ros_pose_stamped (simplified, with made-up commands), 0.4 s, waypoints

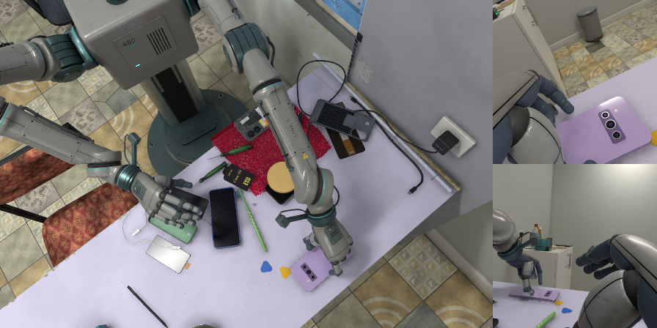R 549 -85 130, 44 69 -58, 82 -4 57, 93, tips 15 -10 122, 21 103 119, 4 105 123, -13 105 119, -28 101 98. L 808 107 28, 10 -28 -95, -98 -19 -5, 34, tips 15 -10 117, 16 -86 117, 7 -33 75, -8 -29 69, -17 -31 60. Camera 850 3 971, -34 7 -94, 48 87 -11
right_pose: {position: {x: 0.5493, y: -0.0855, z: 0.1301}, orientation: {x: -0.561, y: -0.690, z: -0.455, w: 0.052}}
right_gripper: {position: 0.0931}
right_thumb: {thumb_x: 0.0148, thumb_y: -0.0097, thumb_z: 0.1220}
right_index: {index_x: 0.0213, index_y: 0.1034, index_z: 0.1191}
right_middle: {middle_x: 0.0039, middle_y: 0.1051, middle_z: 0.1229}
right_ring: {ring_x: -0.0126, ring_y: 0.1054, ring_z: 0.1195}
right_little: {little_x: -0.0284, little_y: 0.1015, little_z: 0.0984}
left_pose: {position: {x: 0.8082, y: 0.1069, z: 0.0282}, orientation: {x: 0.759, y: -0.633, z: 0.129, w: 0.076}}
left_gripper: {position: 0.0341}
left_thumb: {thumb_x: 0.0145, thumb_y: -0.0103, thumb_z: 0.1172}
left_index: {index_x: 0.0156, index_y: -0.0860, index_z: 0.1174}
left_middle: {middle_x: 0.0068, middle_y: -0.0328, middle_z: 0.0745}
left_ring: {ring_x: -0.0078, ring_y: -0.0291, ring_z: 0.0685}
left_little: {little_x: -0.0173, little_y: -0.0308, little_z: 0.0600}

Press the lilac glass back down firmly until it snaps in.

right_pose: {position: {x: 0.5489, y: -0.0855, z: 0.1301}, orientation: {x: -0.561, y: -0.690, z: -0.455, w: 0.052}}
left_pose: {position: {x: 0.8078, y: 0.1098, z: 0.0434}, orientation: {x: 0.738, y: -0.655, z: 0.157, w: -0.030}}
left_gripper: {position: 0.0386}
left_thumb: {thumb_x: 0.0147, thumb_y: -0.0078, thumb_z: 0.1172}
left_index: {index_x: 0.0156, index_y: -0.0867, index_z: 0.1175}
left_middle: {middle_x: 0.0058, middle_y: -0.0362, middle_z: 0.0854}
left_ring: {ring_x: -0.0089, ring_y: -0.0308, ring_z: 0.0745}
left_little: {little_x: -0.0180, little_y: -0.0321, little_z: 0.0683}
